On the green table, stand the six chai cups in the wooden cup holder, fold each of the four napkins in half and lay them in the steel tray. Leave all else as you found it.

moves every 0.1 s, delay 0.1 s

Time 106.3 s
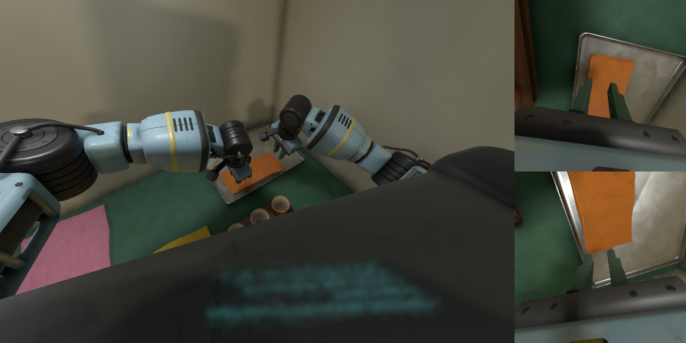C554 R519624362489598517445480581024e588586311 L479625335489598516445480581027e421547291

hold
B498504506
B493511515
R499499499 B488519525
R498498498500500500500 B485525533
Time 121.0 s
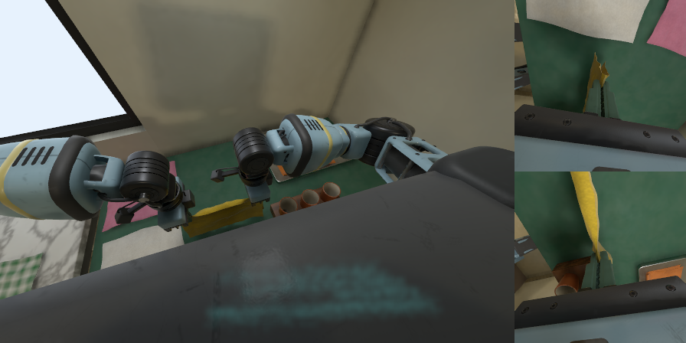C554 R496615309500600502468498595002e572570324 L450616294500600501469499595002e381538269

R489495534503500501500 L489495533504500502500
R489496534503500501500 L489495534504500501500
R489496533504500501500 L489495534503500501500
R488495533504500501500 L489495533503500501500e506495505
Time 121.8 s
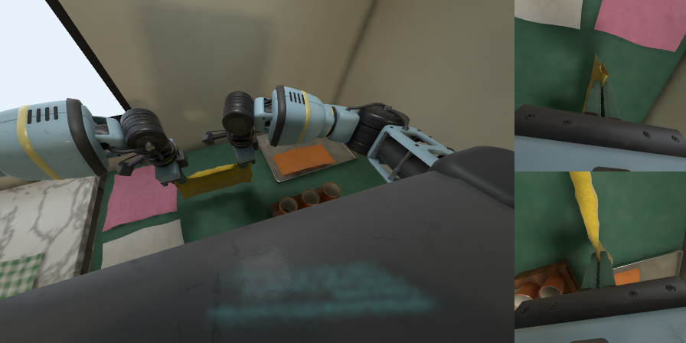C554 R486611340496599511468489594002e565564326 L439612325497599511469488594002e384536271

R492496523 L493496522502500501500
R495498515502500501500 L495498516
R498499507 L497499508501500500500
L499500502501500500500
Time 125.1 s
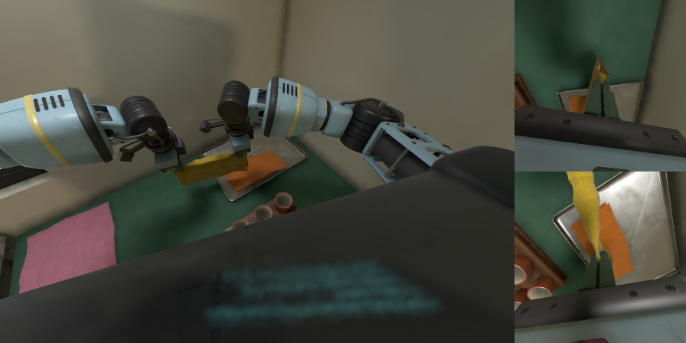C554 R483609349495599514469485594002e562562327 L436610334496599514469485594002e387536274

hold
hold
hold
hold
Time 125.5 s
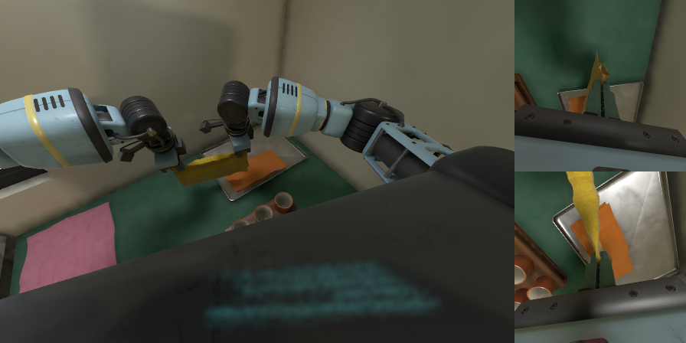C554 R483609349495599514469485594002e562562327 L436610334496599514469485594002e386536273

hold
hold
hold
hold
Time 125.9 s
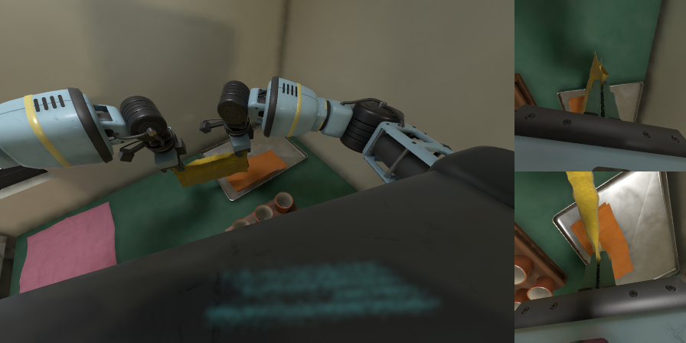C554 R483609349495599514469485594002e562562327 L436610334496599514469485594002e386536274

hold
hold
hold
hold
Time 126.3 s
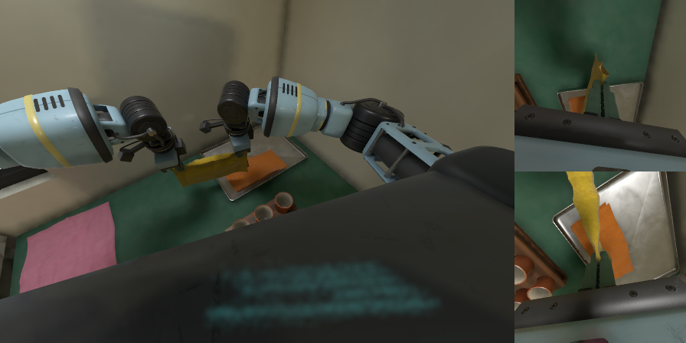C554 R483609349495599514469485594002e562562327 L436610334496599514469485594002e386536274

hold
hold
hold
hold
Re499505499
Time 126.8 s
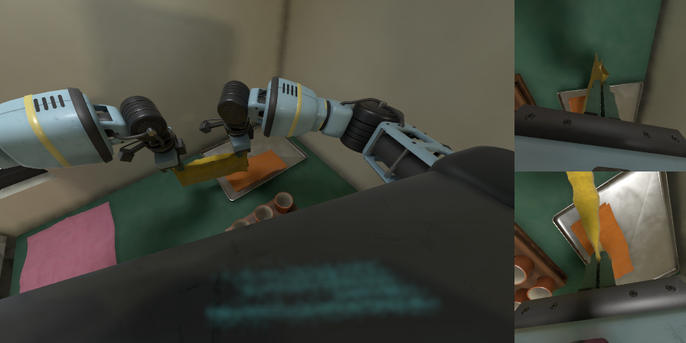C554 R483609349495599514469485594002e562562327 L436610334496599514469485594002e386536274

Re497515496
Re495522493
Re494523492
Re493522492
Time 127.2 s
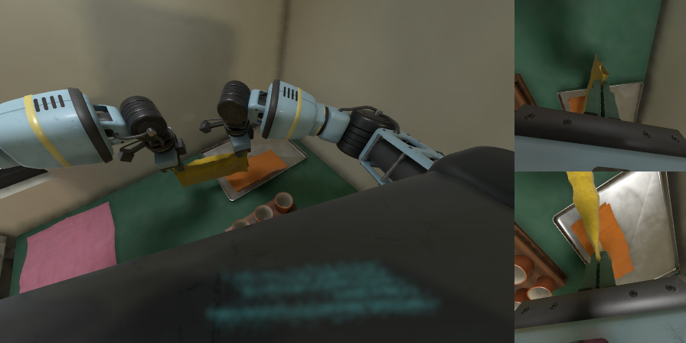C554 R483609349495599514469485594002e561567325 L436610334496599514469485594002e386536274

Re493521492
hold
hold
hold
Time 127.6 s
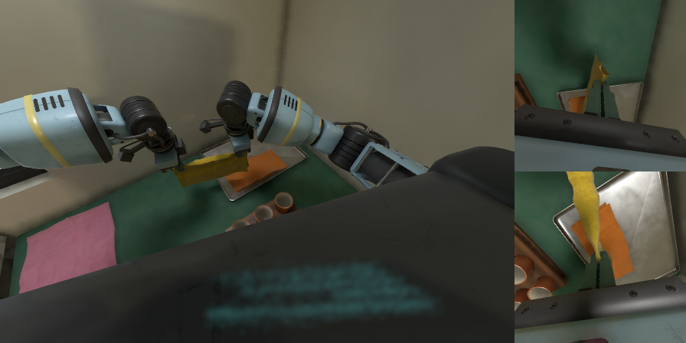C554 R483609349495599514469485594002e558575322 L436610334496599514469485594002e386536274

hold
hold
R502500506500499500500 L503501505500499500500
R505500514500498500500 L507501510500498500500
R508501523500497500500 L511501516500497500500
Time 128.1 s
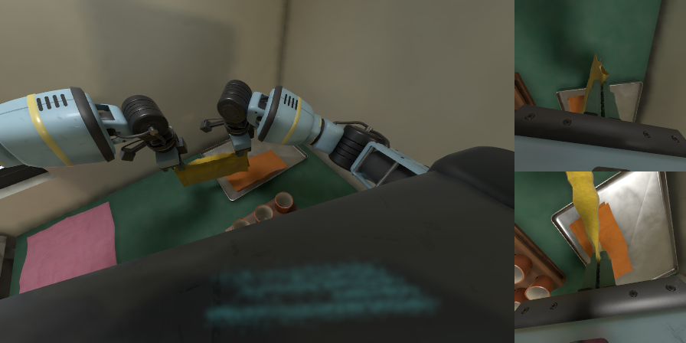C554 R484609350495599514468485593002e559574323 L437610335495599514468485594002e387536274

R510502529501496501500 L514501521501495500500
R511501532501495501500 L515501524501495500500
R512501533501494500500 L516501525501495501500
R511501533501495500500 L516502524501495501500
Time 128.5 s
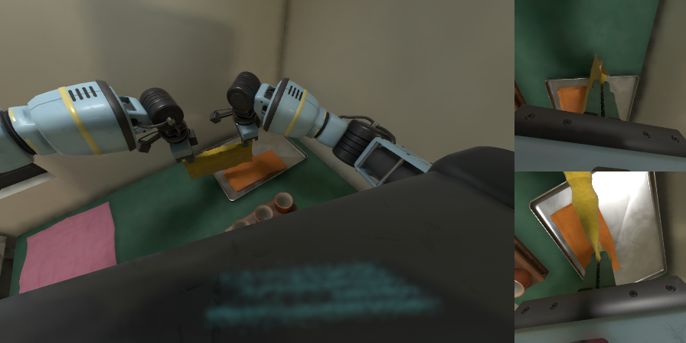C554 R488610363493599514461484591002e560572323 L443611344494599514462485591002e395538280

R511502533501495500500 L516502524501494500500
R511502533501495500500 L515502525501494500500
R511502533501494501500 L515502525501495500500
R509503532502494501500 L514504523501495501500
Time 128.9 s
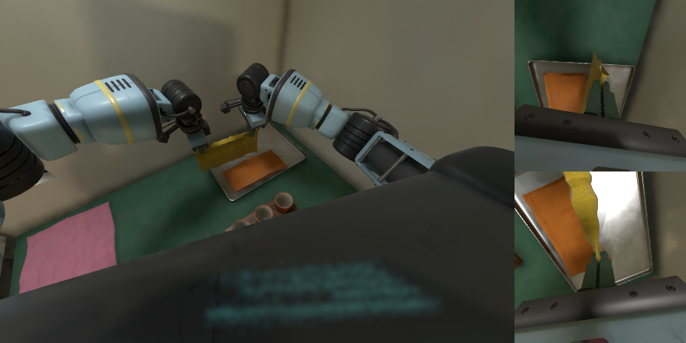C554 R493611377492599514454484588002e560568325 L450612355492599514454484587002e407540286

R508506531502495501500 L513506521502494501500
R506507530502495501500 L511508521503494501500
R505508529502494501500 L510509521503494501500
R504510526503494501500 L510510519502495501500
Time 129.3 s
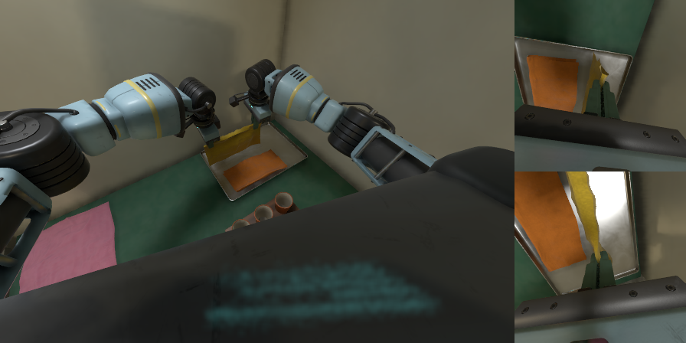C554 R496613389490598515449482584002e556565326 L454614363490598516448481583002e420544291

R504510523503496501500 L509510516502496502500
R504511514502497501500 L507511509502497501500
R504511504502498501500 L506511502502498501500
R505513497 L504513497
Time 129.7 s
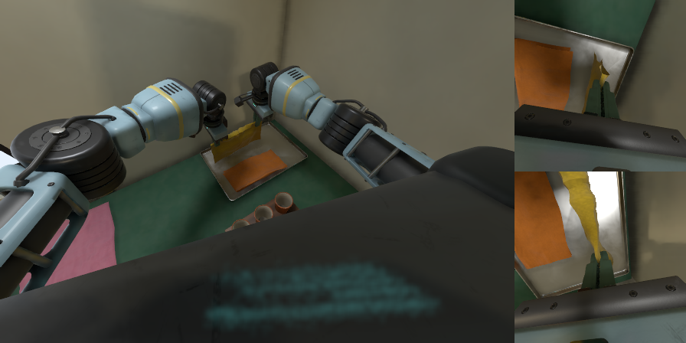C554 R498618398487598518443478579002e550563326 L458619369487598518443478579002e432548292

R505514493501500501500 L506514493501500501500
R506512491501500501500 L506512491502500501500
R508510489501500501500 L507510490
R508508487501500501500 L508507488501500501500
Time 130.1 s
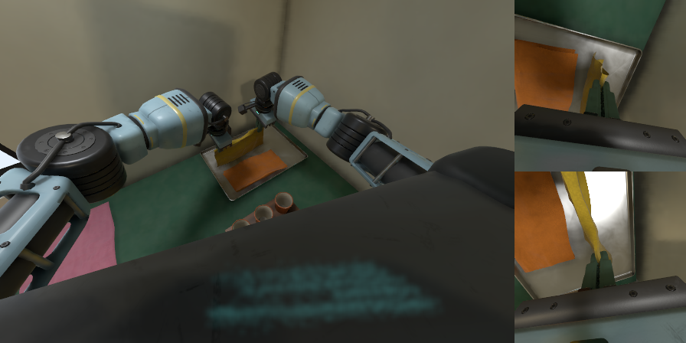C554 R501623395486597520443476578002e556568325 L461625366486597520443475578002e431550292

R509507486501500502500 L509506487501500501500
R509506487501500502500 L509506487501500501500
R509506487501500501500 L508506487501500501500
R508508487501500501500 L509507487501500501500
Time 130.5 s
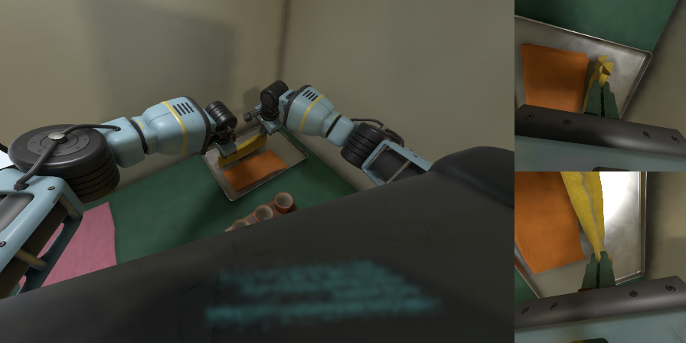C554 R504626390484596522444473578002e566573323 L465627361484596522444473578002e428550292

R508509488501500501500 L508508487501500501500
R508509488501500501500 L509509487501500501500
R508509488501500501500 L509509488
R509510488 L509510488501500501500
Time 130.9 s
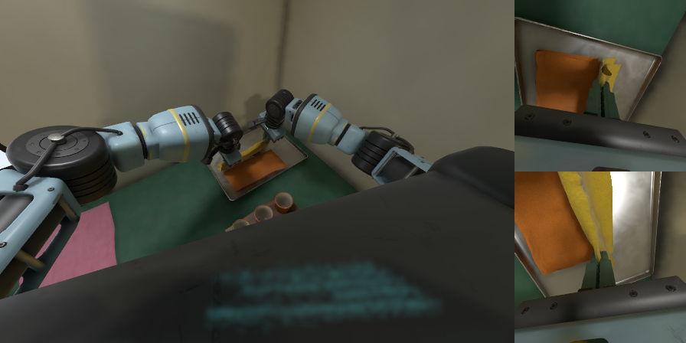C554 R508630384483596523444471578002e574577320 L468631355483596523444471578002e427551292

R509509488501500500500 L508510488
R508509488501499501500 L508509488502500501500
R508509488501500501500 L508509488
R507510489501500501500 L508509489
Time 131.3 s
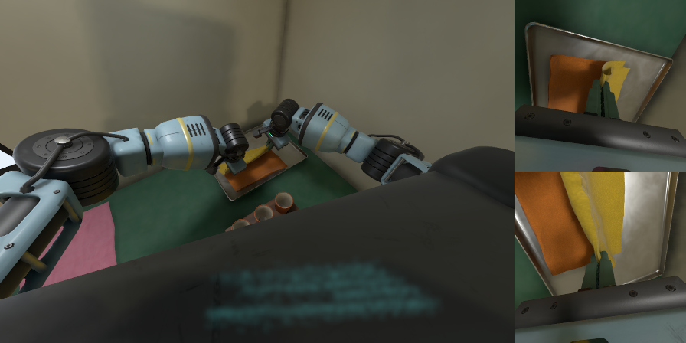C554 R512634379482595525444469577002e581580317 L472635350482595525444469577002e428552292

R507509490 L507509490501500501500
R507509490501500501500e513501494 L507509490
R507509490502500501500 L507509490501500501500
R507509489 L507509490
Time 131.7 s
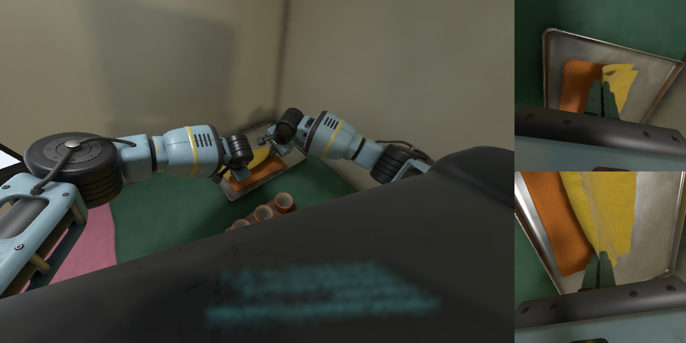C554 R515638375481594527445467576002e586582314 L475639346481594527445467577002e429554292

R507510489501500501500 L507510489501500501500
R507508490 L506508490
R507507491 L506507490501500500500e504500501
R506507491 L506507491501500500500
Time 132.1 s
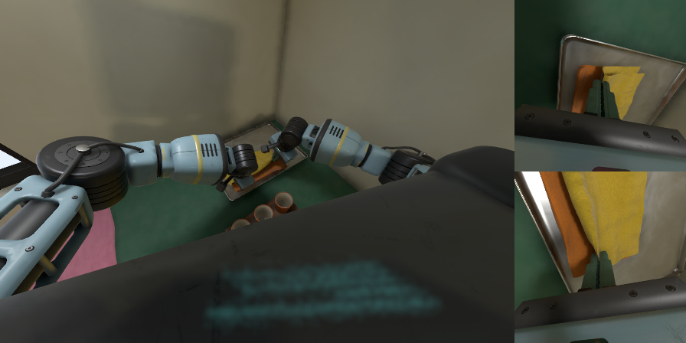C554 R518642370480594528445465576002e591584311 L478643342480594528445466576002e430556291

R506506492 L506506492
R505505493 L505505492
R504505493 L504504494
R503503495 L503503496
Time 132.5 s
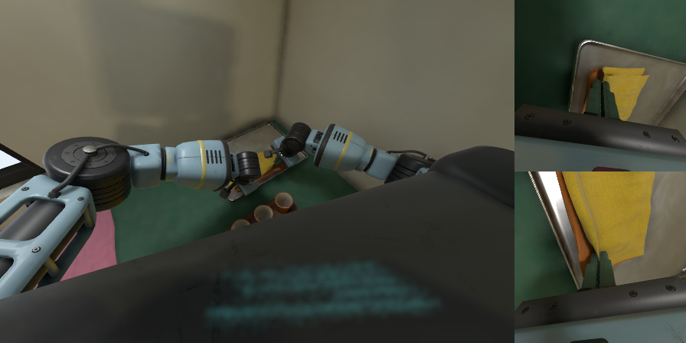C554 R520644367480594528445465576002e595584309 L480645338480594528445465576002e432556291

hold
hold
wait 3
R499500500501500500500 L499500500
hold
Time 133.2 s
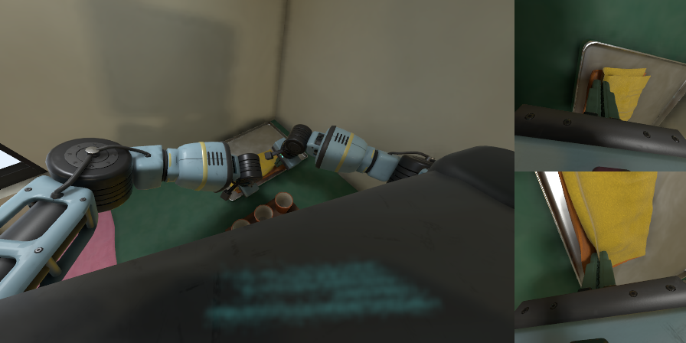C554 R521645366480594528445465576002e596585308 L481646337480594528445465576002e432557291

hold
hold
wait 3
R500499500500500500520 L500500500500500500520
hold
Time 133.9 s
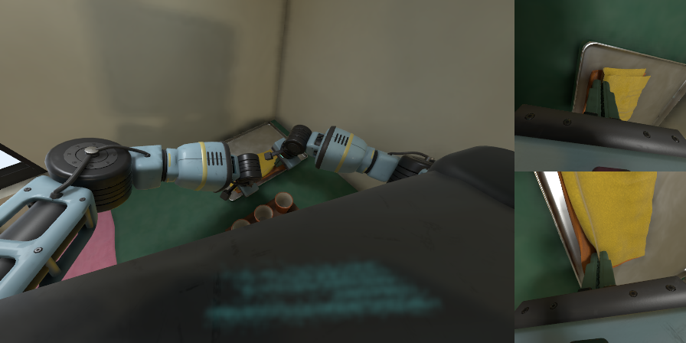C554 R520645366480594529445465576002e596585308 L481646337480594528445465576002e432557291

hold
hold
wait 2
R502496499499500500500 L502496498
R503492497 L503491496499499500500
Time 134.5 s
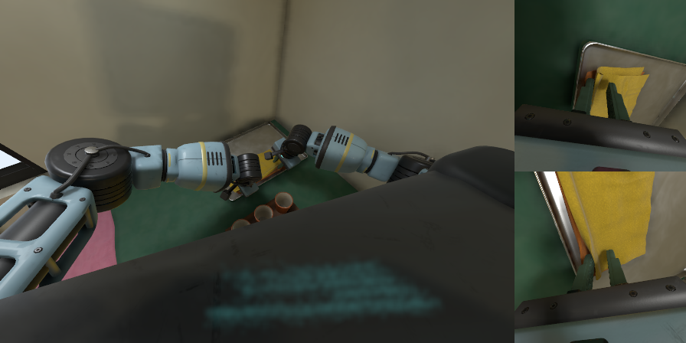C554 R520644366480594529445465576022e596585308 L481646337480594528445465576022e432557291

R504489496499500499500 L503488496499499499500
R504490496498500499500 L503489496499500499500
R502488498498500499500 L502488497498500499500
R501486499497500498500 L501486498497500498500
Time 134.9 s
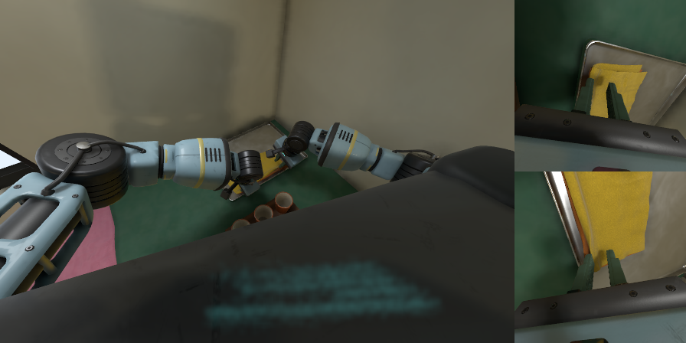C554 R522641365480594527445466576022e597583308 L482642336480594527444466576022e431554292

R499481501496500498500 L499481502497500497500
R497477503496499497500 L497477504496500497500
R497475505495500496500 L497475504495500497500
R497476505495500496500 L497476504495500497500
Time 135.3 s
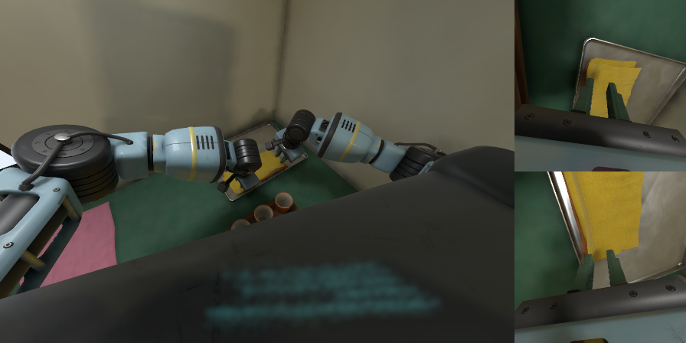C554 R522634365483596523444471578022e596580311 L482635336483596523443471577022e428550292

R497480504496500497500 L498481503496500497500
R498486503497500498500 L498486503497500498500
R499493501 L499493501
L500497501
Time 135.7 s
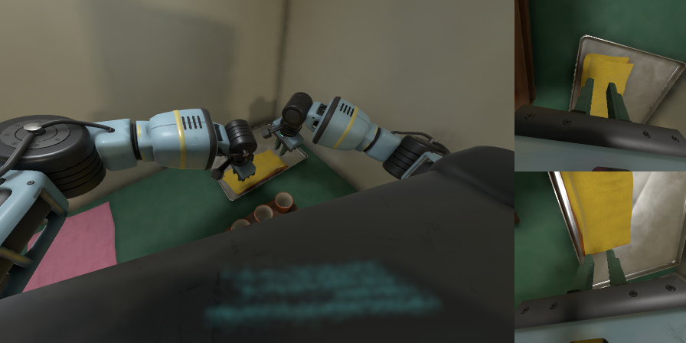C554 R521624366487598516442479579022e592576315 L481626337487598517442479579022e425546292

L500500500
hold
hold
B499504503
B497510508
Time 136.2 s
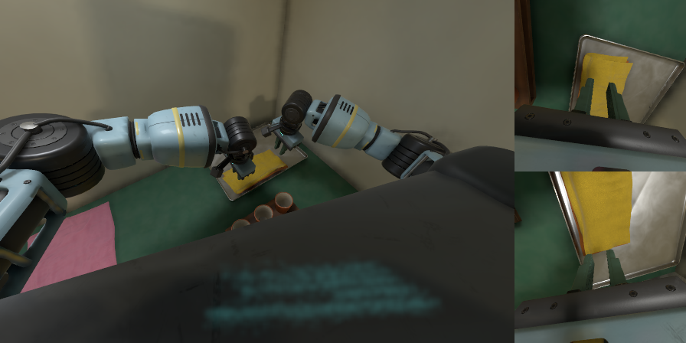C554 R520623367488598516442480579022e591576315 L481624338488598516442480579022e425545292

L499500499500500499500 B495516514
R498499499 B494523520
B493528524
B491531527
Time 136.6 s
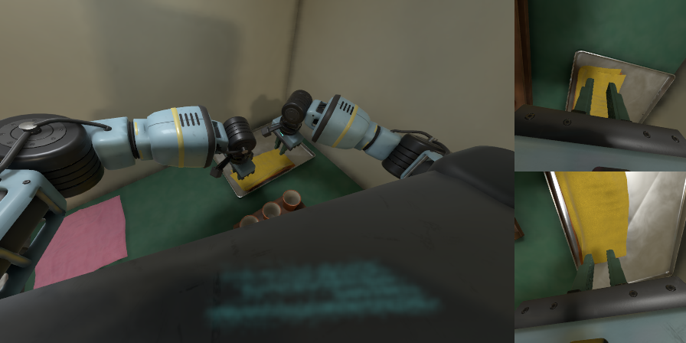C554 R520623367488598516442480579022e591576315 L481624338488598516442480579022e424546292

B490533529
B490534530
B491533529
B492530526
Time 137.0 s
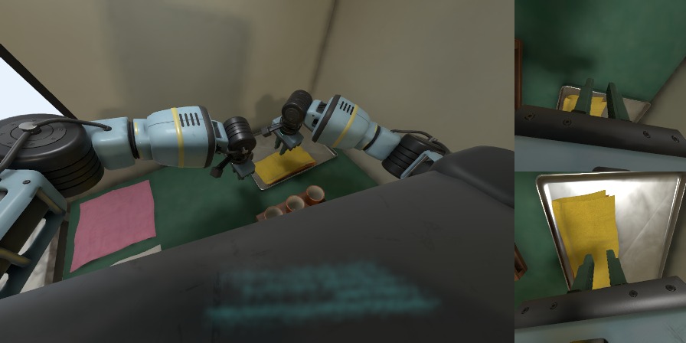C554 R520623367488598516442480579022e591576315 L481624338488598516442480579022e424546292

B493526523
B494521519
B495516514
B497509508
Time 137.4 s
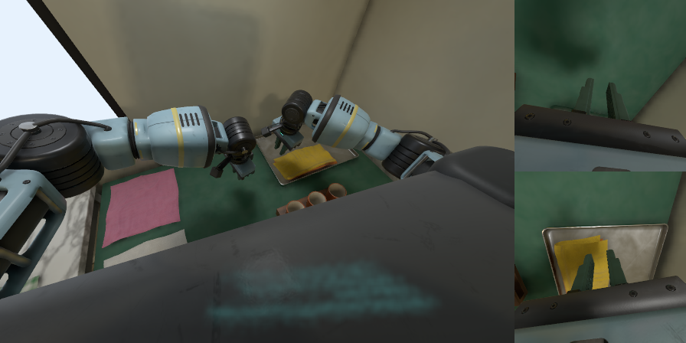C554 R521623367488598516442480579022e592576315 L481624338489598516442480579022e425546292

hold
B500501501
hold
B500502502
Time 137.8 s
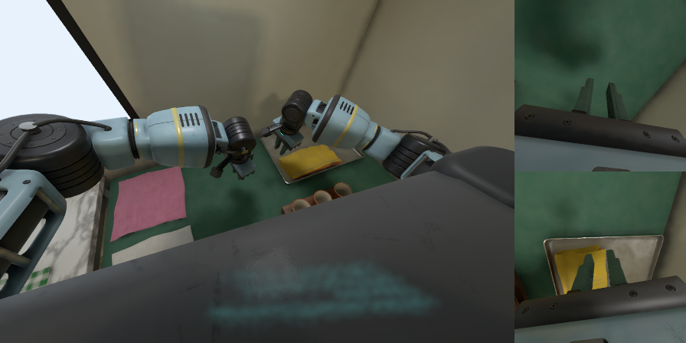C554 R520623367488598516442480579022e591576315 L481624338488598516442480579022e424546292

B499504503
B499505504
B499505504
B498506505
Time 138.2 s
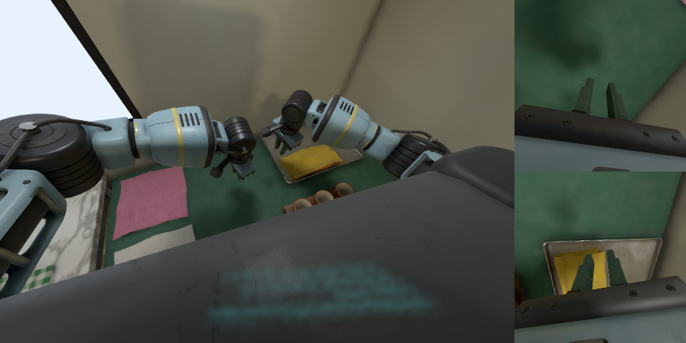C554 R521623367488598516442480579022e591576315 L481624338488598516442480579022e425546292

B498507506
B498507507
B498508507
B498509507
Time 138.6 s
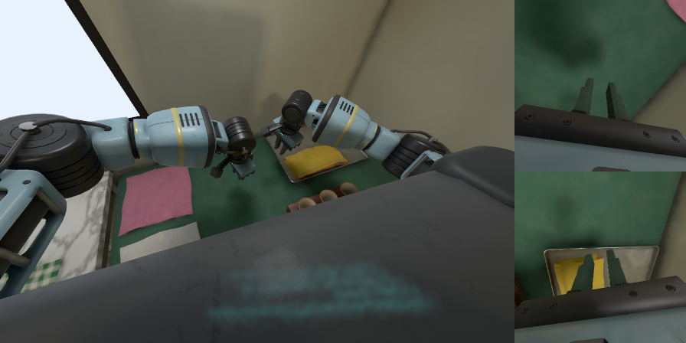C554 R521623367488598516442480579022e591576315 L481624338488598516442480579022e425546292

B498509508
B497509508
B497510508
B497510509
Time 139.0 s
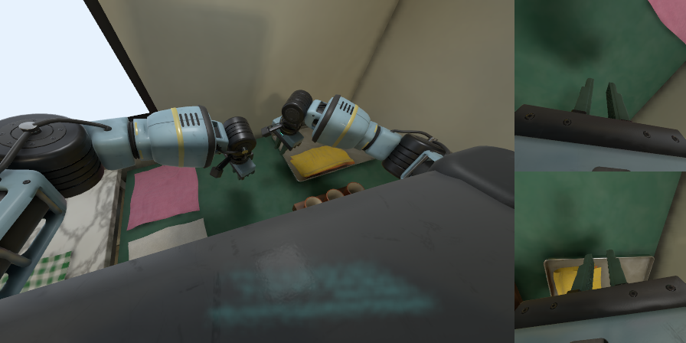C554 R521623367488598516442480579022e591576315 L481624338488598516442480579022e425546292

B498510509
B498511509
B497511509
B497510509
